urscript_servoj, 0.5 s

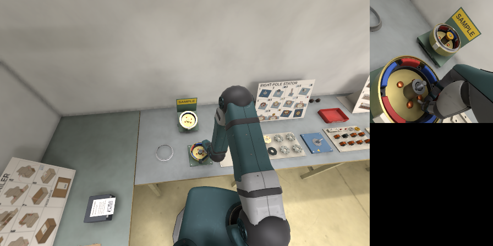R joints -21 63 126 -48 -8, 442 157 856, 5 -7 -100, 89 46 1, 0, tips 15 41 124, 16 54 126, 7 44 72. Torso joints 817. Base. Head 14 55. Camera 10 191 1758, 56 14 -82, 24 -97 0
servoj([-0.3660, 1.1082, 2.2054, -0.8373, -0.1465])
rq_move(255)
set_thumb([0.015, 0.041, 0.124])
set_index([0.016, 0.054, 0.126])
set_middle([0.007, 0.044, 0.072])
set_torso([0.817])
set_base([0.000, 0.000, 0.0000])
set_head([0.2438, 0.9593])

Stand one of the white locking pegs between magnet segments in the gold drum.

servoj([-0.3639, 1.1187, 2.1950, -0.8348, -0.1300])
rq_move(244)
set_thumb([0.015, 0.034, 0.125])
set_index([0.015, 0.061, 0.126])
set_middle([0.007, 0.044, 0.074])
set_base([0.000, 0.000, 0.0003])
